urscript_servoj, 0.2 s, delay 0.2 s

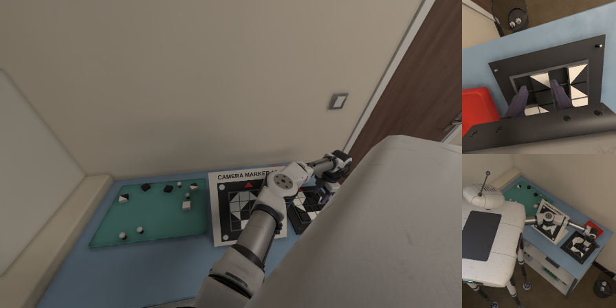R joints 64 88 100 40 -97 -82 20, 318 -694 53, 0 0 -100, -83 55 0, 47. Torso joints 658. Base. Head -40 37. Camera 236 -57 664, 61 -52 -60, -65 -76 0
servoj([1.1158, 1.5372, 1.7407, 0.6903, -1.6845, -1.4380, 0.3551])
rq_move(147)
set_torso([0.658])
set_base([0.000, 0.000, 0.0000])
set_head([-0.7059, 0.6446])

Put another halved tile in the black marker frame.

servoj([0.8724, 1.6302, 1.7385, 0.9185, -1.7206, -1.4743, 0.3457])
set_torso([0.656])
set_base([0.000, 0.000, 0.0001])
